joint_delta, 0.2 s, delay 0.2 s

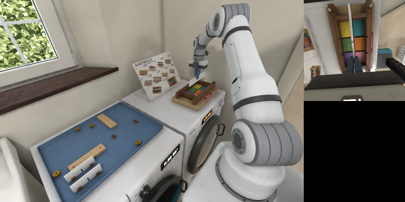R joints 48 47 70 0 64 41, 503 -491 1018, -1 1 -100, -100 -2 1, 3. Torso joints 559. Base. Camera 78 351 1424, 61 -57 -54, -71 -70 -7

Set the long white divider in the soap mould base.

R500525520499453501497 B500500500
